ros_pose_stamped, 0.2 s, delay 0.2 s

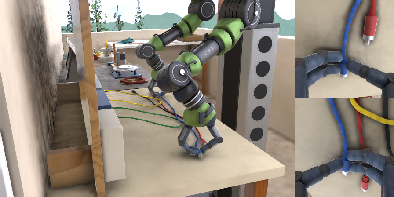R 192 -203 4, -2 -9 -100, 99 -15 -1, 5, tips 0 -11 127, 12 11 130, -12 12 130. L 267 379 4, 1 9 -100, -96 28 1, 5, tips 0 10 127, 12 -11 130, -12 -13 131. Base. Camera 590 1027 395, -25 -92 -30, -96 27 -3
right_pose: {position: {x: 0.1921, y: -0.2028, z: 0.0043}, orientation: {x: 0.757, y: 0.652, z: -0.035, w: 0.026}}
right_gripper: {position: 0.0052}
right_thumb: {thumb_x: 0.0000, thumb_y: -0.0106, thumb_z: 0.1266}
right_index: {index_x: 0.0115, index_y: 0.0110, index_z: 0.1298}
right_middle: {middle_x: -0.0115, middle_y: 0.0124, middle_z: 0.1304}
left_pose: {position: {x: 0.2673, y: 0.3792, z: 0.0038}, orientation: {x: -0.598, y: 0.800, z: 0.030, w: 0.032}}
left_gripper: {position: 0.0048}
left_thumb: {thumb_x: 0.0000, thumb_y: 0.0101, thumb_z: 0.1268}
left_index: {index_x: 0.0115, index_y: -0.0110, index_z: 0.1299}
left_middle: {middle_x: -0.0115, middle_y: -0.0125, middle_z: 0.1306}
base: {forward: 0.0000, left: 0.0000, turn_left: 0.000}

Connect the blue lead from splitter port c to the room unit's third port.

right_pose: {position: {x: 0.2800, y: -0.2080, z: 0.0359}, orientation: {x: 0.706, y: 0.706, z: 0.008, w: 0.054}}
right_gripper: {position: 0.0000}
right_thumb: {thumb_x: 0.0000, thumb_y: 0.0023, thumb_z: 0.1182}
right_index: {index_x: 0.0115, index_y: 0.0000, index_z: 0.1235}
right_middle: {middle_x: -0.0115, middle_y: -0.0001, middle_z: 0.1235}
left_pose: {position: {x: 0.2346, y: 0.3112, z: 0.0248}, orientation: {x: -0.599, y: 0.800, z: 0.030, w: 0.031}}
left_gripper: {position: 0.0000}
left_thumb: {thumb_x: 0.0000, thumb_y: -0.0042, thumb_z: 0.1171}
left_index: {index_x: 0.0115, index_y: 0.0015, index_z: 0.1227}
left_middle: {middle_x: -0.0115, middle_y: 0.0016, middle_z: 0.1227}
base: {forward: 0.0001, left: 0.0001, turn_left: 0.000}
